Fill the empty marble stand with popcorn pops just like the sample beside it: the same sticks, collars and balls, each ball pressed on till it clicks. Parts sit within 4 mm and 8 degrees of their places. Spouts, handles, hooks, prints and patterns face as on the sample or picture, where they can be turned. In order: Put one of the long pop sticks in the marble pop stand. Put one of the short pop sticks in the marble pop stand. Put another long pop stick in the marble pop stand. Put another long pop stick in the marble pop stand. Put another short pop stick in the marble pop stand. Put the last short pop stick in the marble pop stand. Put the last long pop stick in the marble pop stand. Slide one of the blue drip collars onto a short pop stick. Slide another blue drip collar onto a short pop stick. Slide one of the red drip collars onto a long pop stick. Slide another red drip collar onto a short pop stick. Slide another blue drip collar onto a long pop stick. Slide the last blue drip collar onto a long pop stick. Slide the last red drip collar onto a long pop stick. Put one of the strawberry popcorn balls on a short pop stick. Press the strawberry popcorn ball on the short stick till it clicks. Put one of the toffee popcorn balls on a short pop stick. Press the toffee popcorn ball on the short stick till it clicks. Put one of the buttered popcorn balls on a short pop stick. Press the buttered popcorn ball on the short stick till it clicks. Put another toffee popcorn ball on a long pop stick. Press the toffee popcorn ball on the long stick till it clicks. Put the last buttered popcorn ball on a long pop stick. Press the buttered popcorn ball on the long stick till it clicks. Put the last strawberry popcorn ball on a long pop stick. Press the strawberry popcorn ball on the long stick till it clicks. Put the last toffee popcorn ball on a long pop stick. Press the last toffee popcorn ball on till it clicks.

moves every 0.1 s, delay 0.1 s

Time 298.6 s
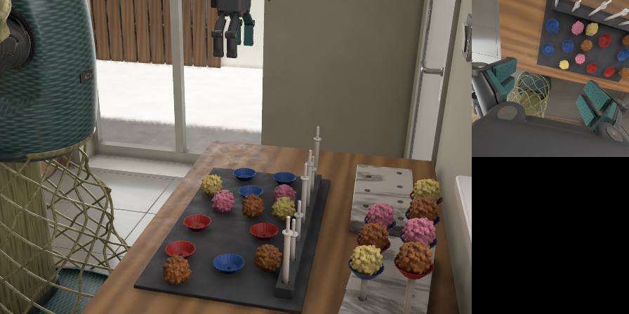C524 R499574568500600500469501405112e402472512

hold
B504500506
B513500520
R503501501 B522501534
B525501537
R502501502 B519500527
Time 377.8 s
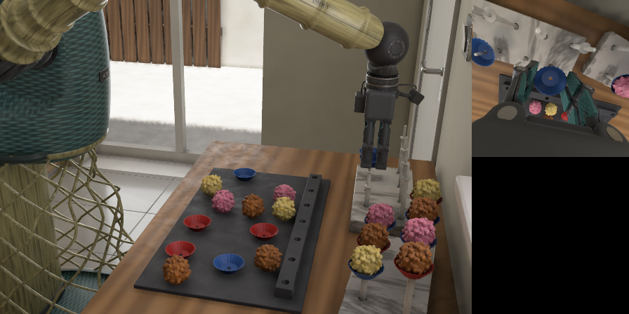C524 R571619524501600501476501403053e462514505

R499513500
R500513500
R500514501
R500514501
R500512500
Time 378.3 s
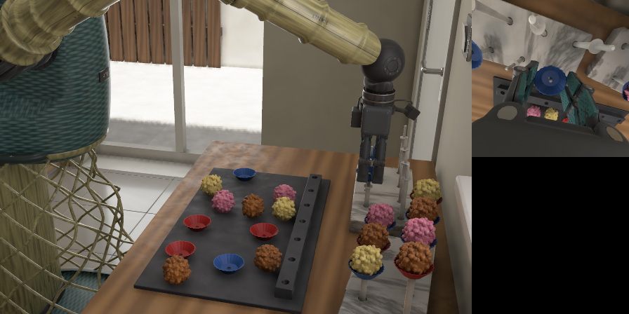C524 R571627524500600501476501403053e464517504

R499509500
R499505500
R500502501
hold
hold
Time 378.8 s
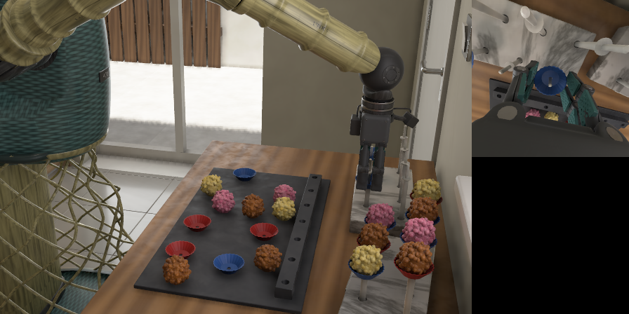C524 R571631524501600501476501403053e465519504

hold
R500501500500500500510
R500501500500500500509
hold
hold
R499496501
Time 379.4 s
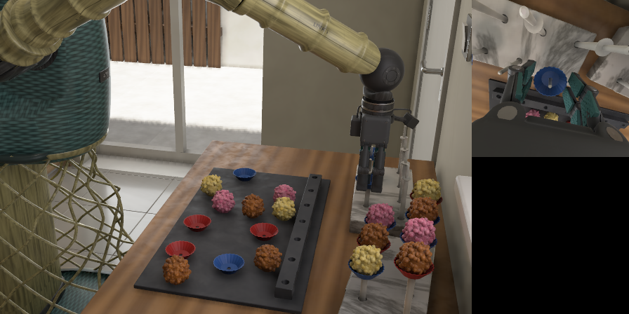C524 R571631524500600501476501403062e465519505

R499491500
R494484498
R485477495e483486489
R473479490
R460490485
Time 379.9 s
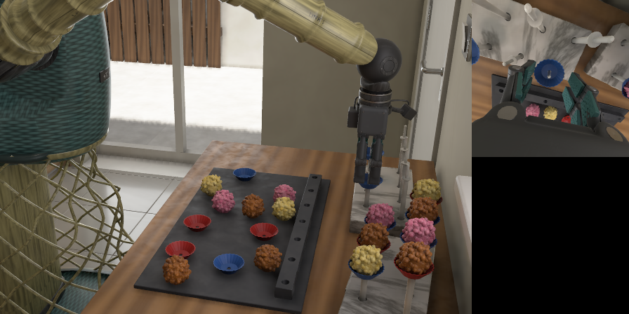C524 R568625523501600501476501403062e460515502

R453501482500500501503
R451508481e465490473
R451513481
R452517482
R452518482
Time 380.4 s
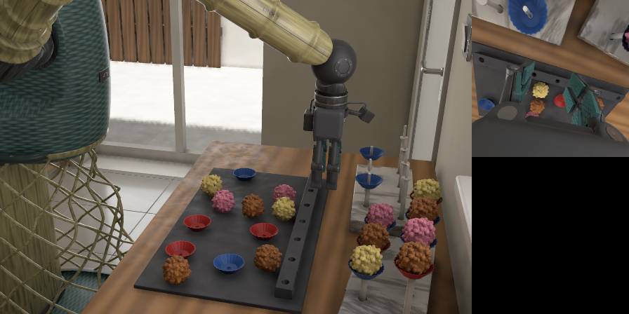C524 R543626513501600501476501403065e442507489

R453517482e467499477
R456518483500500500500
R462519485
R473517490
R485513496500500501500
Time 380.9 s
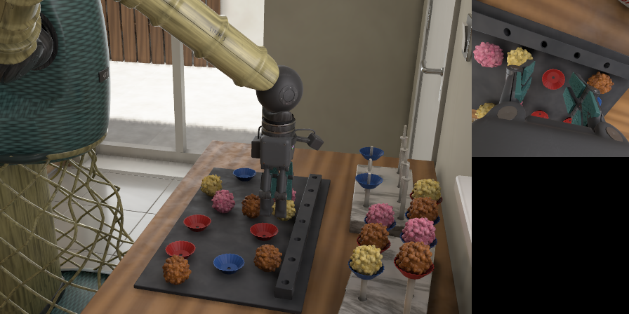C524 R518636503501600501476501403065e425506478

R494508499
R498504500
hold
hold
hold
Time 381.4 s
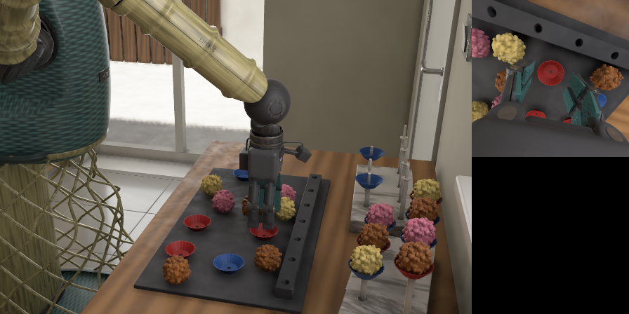C524 R514640502501600501476501403065e424507477

hold
R500505500
R500510500e504507498
R500514500
R500516499
R500514500
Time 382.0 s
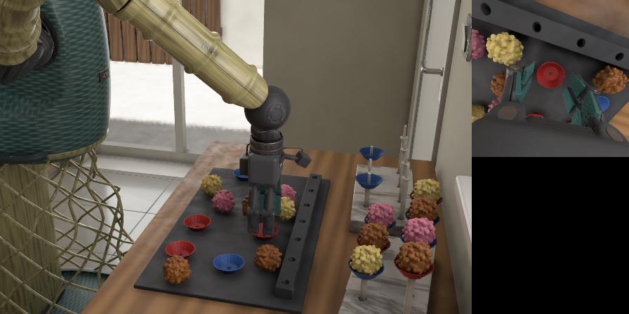C524 R514644502500600501476501403065e426509476

R500510501
R500505501
hold
R500500500
R500500500500500500485
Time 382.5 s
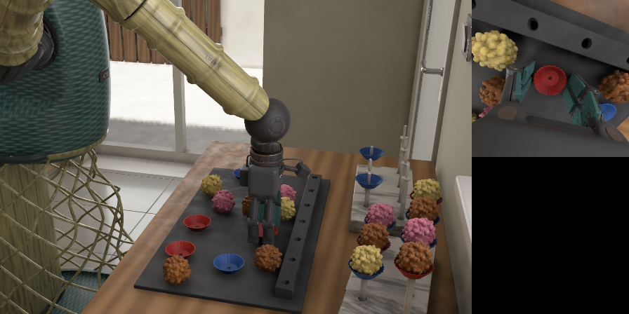C524 R514649502500600501476501403065e428511477

hold
R500499501
hold
hold
R500500500500500500496
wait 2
R500494501
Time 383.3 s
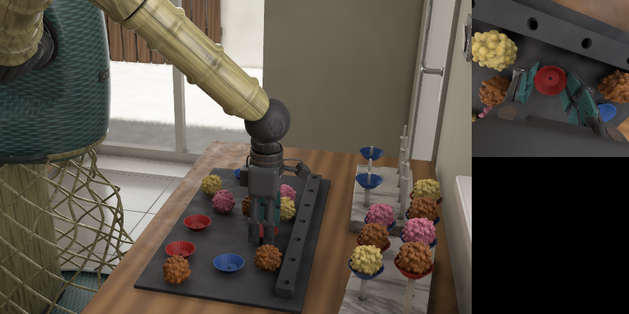C524 R514649502500600501476501403053e428511477

R500487501
R501475502e488491498
R503465503e485488499
R507457505e486484503
R511452508e489483507
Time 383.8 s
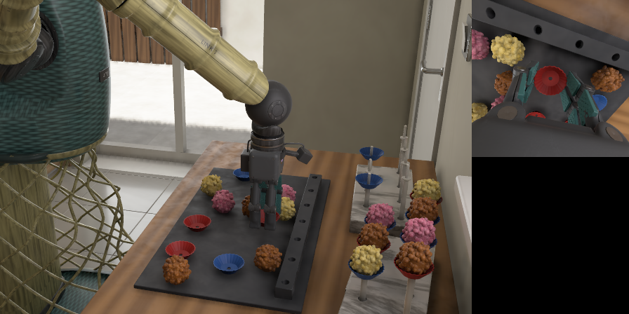C524 R515639502501600501476501403053e424507477

R517452513e496483511
R522456516e504485514
R528461520e512487517
R532466523e519490520
R536472526e525493522
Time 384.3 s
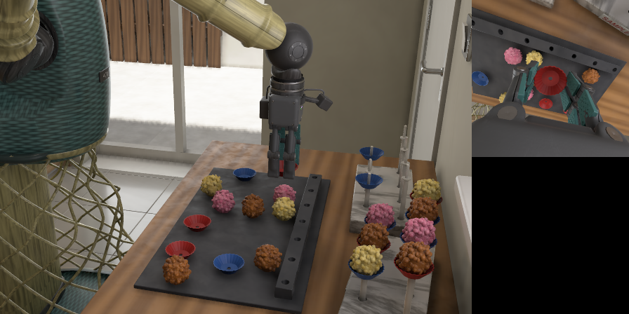C524 R525614510500600501476501403053e423498483

R538478528e529496524
R540484530e532499526
R542487531e534502526
R542491530e535505527
R542494530e535508528
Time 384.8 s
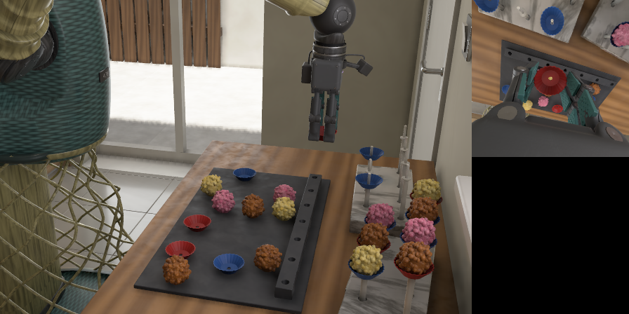C524 R547603525500600501476501403053e440497497

R542497531e535511529
R543498531e535513530
R543499531e535515531
R543499531e534517532
R542499531e534519533
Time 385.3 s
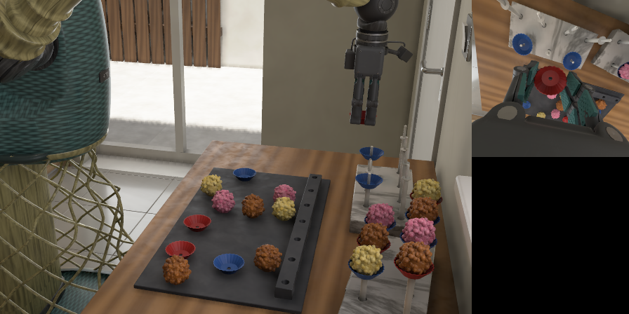C524 R570601542500600501476501403053e460503514

R542499530e533521534
R542499530e532524536
R542500530e531528538
R538503527e528529536
R531506522
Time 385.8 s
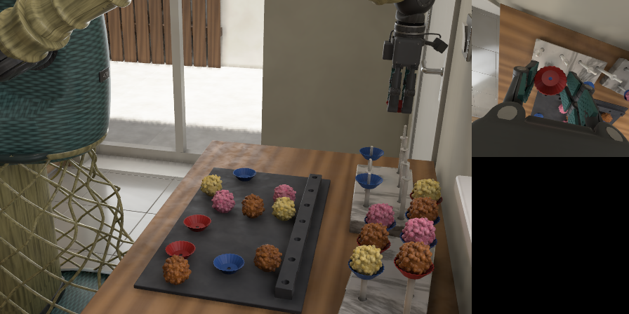C524 R594600559500600501476501403053e479517534

R519508514
R510508506
R504504501
hold
hold
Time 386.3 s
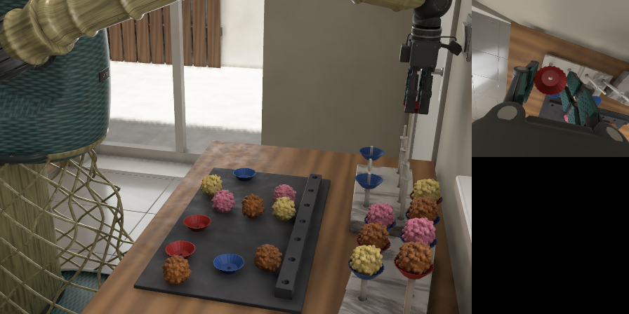C524 R604603566500600501476501403053e487526544

hold
hold
R495505500
R490510500
R489513499
R491515500
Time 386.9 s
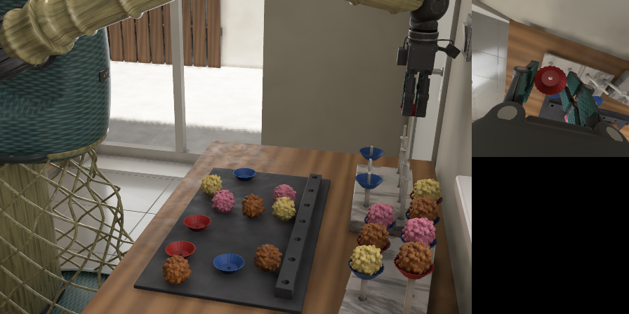C524 R602606566501600501476501403053e486525542

R495515501
R499513500
R500512500
R500514500
R499514500
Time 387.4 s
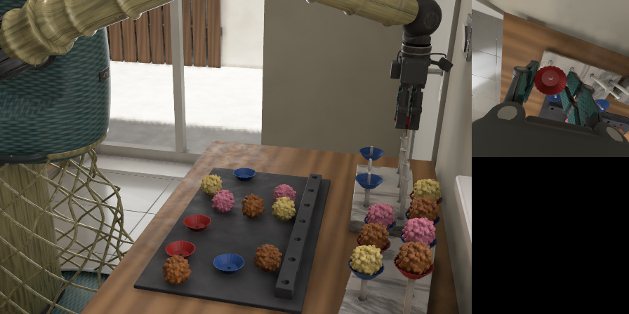C524 R599613566500600501476501403053e485526541

R499513500e502507497
R500509500e502506497
R500506500e501503499
Re500501499
hold
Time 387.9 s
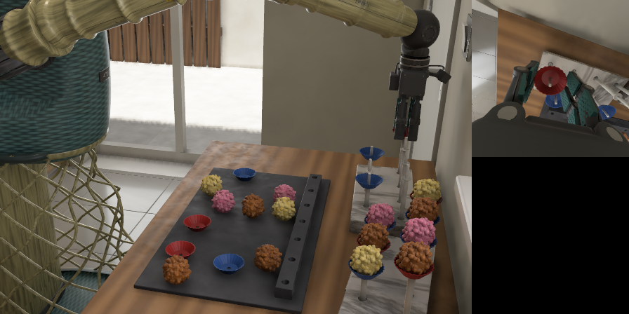C524 R599620566500600501476501403053e486528540

hold
R500501500500500500510
R500501501500500500509
hold
hold
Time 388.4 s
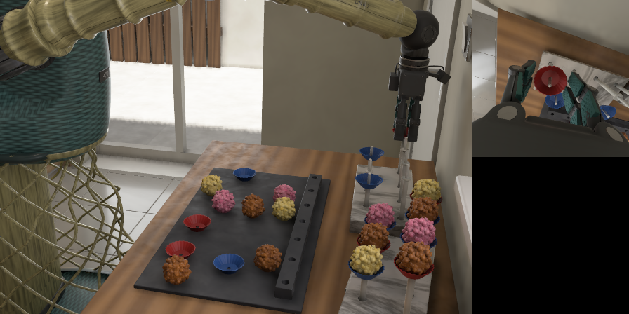C524 R599620566501600501476501403063e486529539

R500498500
R499494500
R497488499
R487483494
R475481489
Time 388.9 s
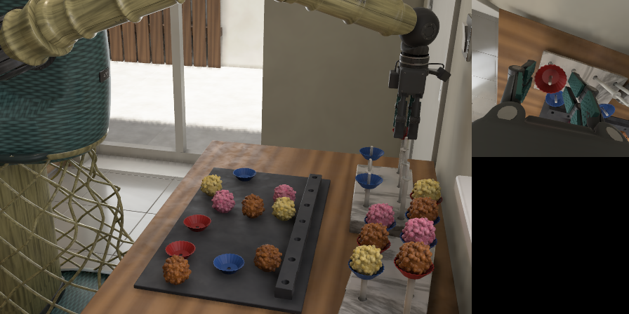C524 R599618566500600501476501403062e486527539

R463486483
R455495479e470469466
R452502478e468473464
R451506478500500501503e469477467
R451508478e470480470
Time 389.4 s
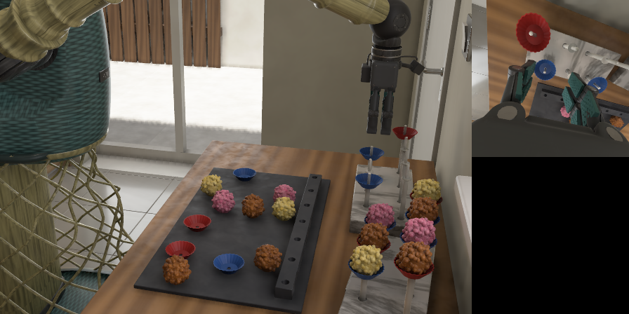C524 R579613556501600501476501403062e471510524

R451510479e470482471
R451510478e469484472
R452510478e469486474
R452510478e469488475
R452509478e469489476
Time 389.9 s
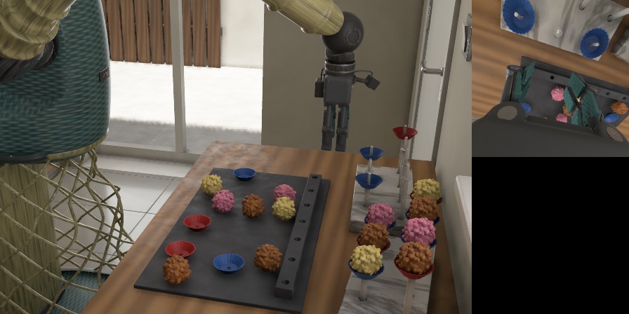C524 R552618544501600501476501403065e454500508

R452509479e468490477
R452510478e468491478
R452510478e468492478
R452510479e467493479
R453509479e467495480
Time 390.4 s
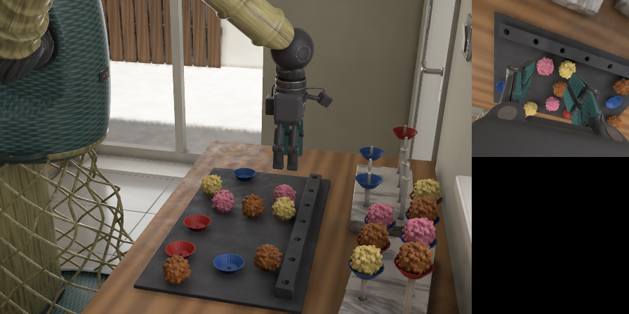C524 R525624532501600501476501403065e435494495

R452509478e465496481
R453509478e465496482
R453510479e465497482
R453512479e465498483
R455514480e468500485
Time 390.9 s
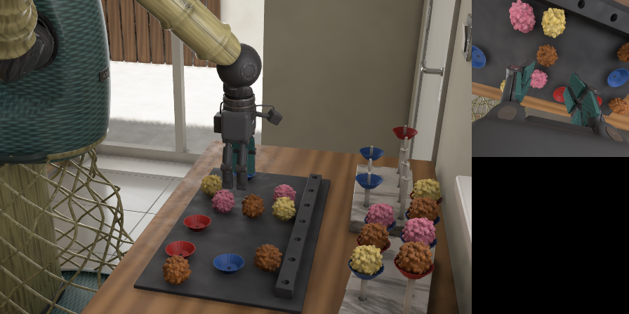C524 R499629520501600501476501403065e415492484

R461517483e475502488
R469519486
R482516492
R493511497
R498507499
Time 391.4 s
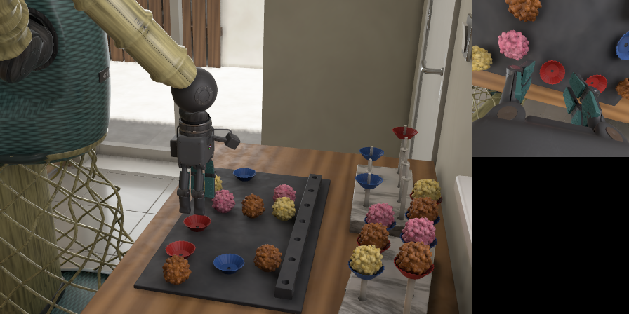C524 R480638511501600501476501403065e404493478

R500502500
hold
hold
R501505500
R501511500
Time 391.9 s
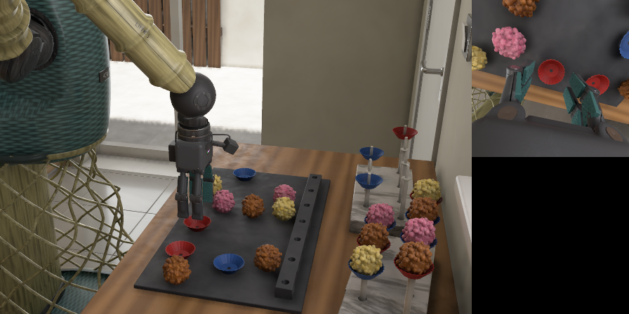C524 R480640511500600501476501403065e405494478

R501515499e510508497
R501515499
R501513500
R501509501
R500505501
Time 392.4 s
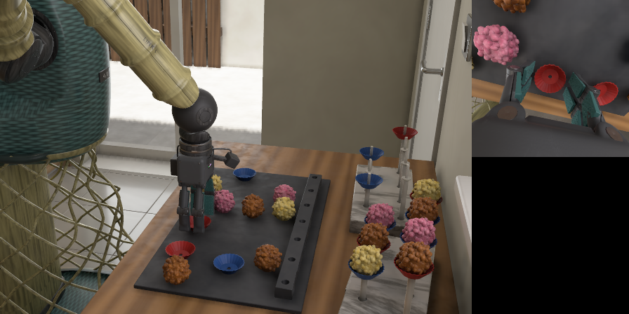C524 R480648511500600501476501403065e411497478

R500502500
hold
hold
R500499501500500500485
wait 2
R500500500
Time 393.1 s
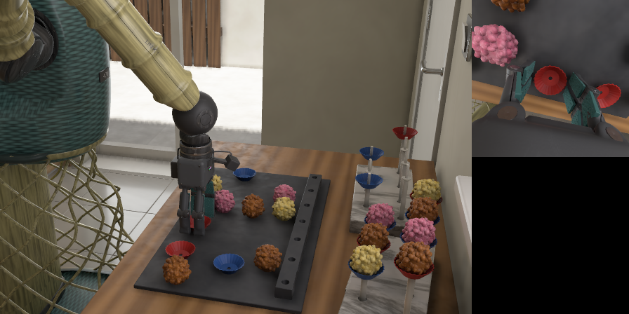C524 R480649511500600501476501403065e412497478

hold
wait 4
R500500501500500500496
hold
hold
R500494501
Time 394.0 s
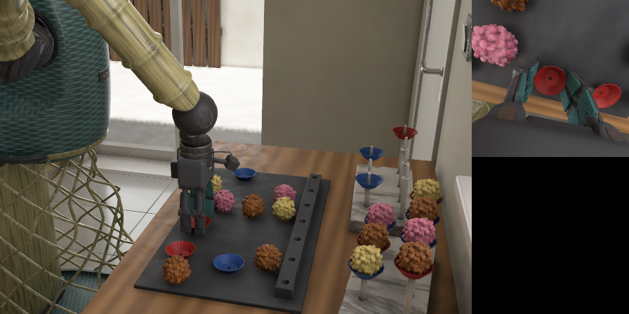C524 R480649511500600501476501403053e412497478

R500487501
R501474501e480492498
R503464501e474489498
R508455503500499500500e474487502
R514451505e478487504
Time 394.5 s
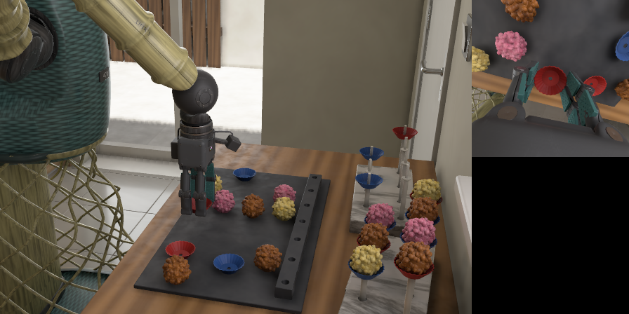C524 R481636511501600501476501403053e404494478

R521453508500498500500e488489506
R528456511500495500500e500492507
R536463513500491500500e513496508
R542471516500488500500e524500509
R547479517500486500500e532504509
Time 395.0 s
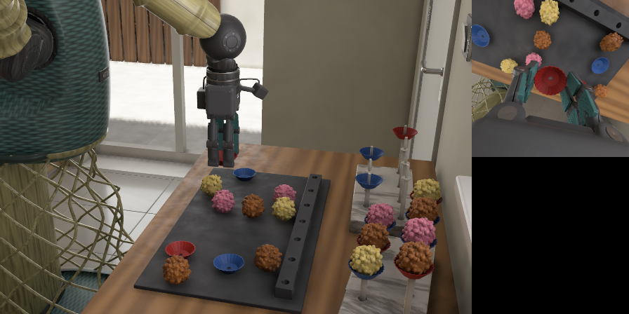C524 R496612516501600501487501401053e400488481

R549486518500484500500e537507510
R550492519500484499500e541510511
R550496519500484499500e542512512
R551500519500483499500e543514513
R551503519500483499500
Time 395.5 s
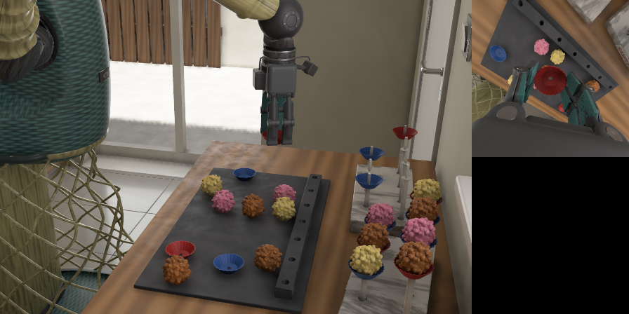C524 R523606526500600501517501401053e421492488

R551505518500483499500
R551505518500483499500
R551505519500484499500e541522516
R551506519500484499500
R551507518500484499500
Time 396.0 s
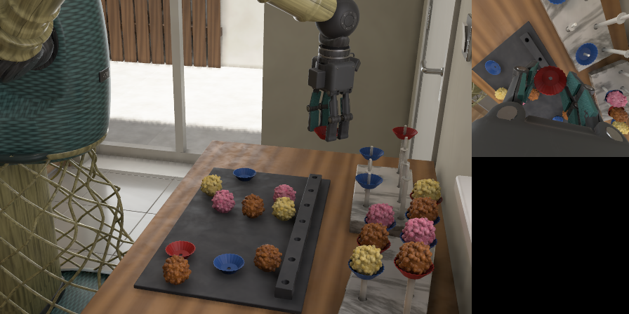C524 R552608537499600501547501412053e446502497

R550507518500485499500
R545508517500489498500
R537510514500494498500e528522519
R524511509500497499500e519518512
R512510504
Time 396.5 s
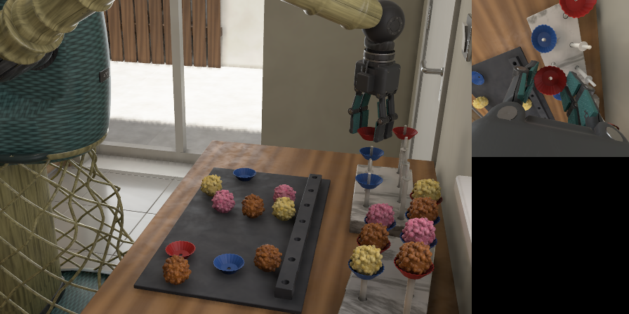C524 R575612545500600501564501423053e466514510

R504506501
hold
hold
hold
R498505497
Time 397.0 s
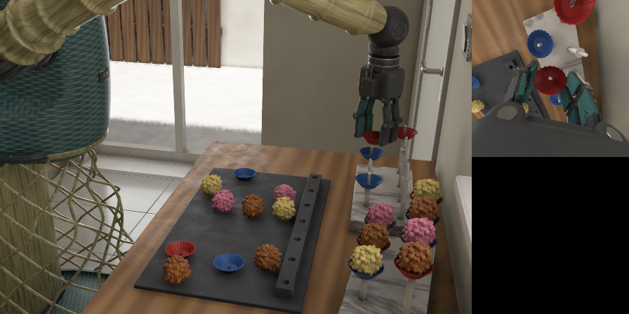C524 R577615546500600501565501424053e468517512

R496511493
R495515492
R496516494
R497514497
R499512500
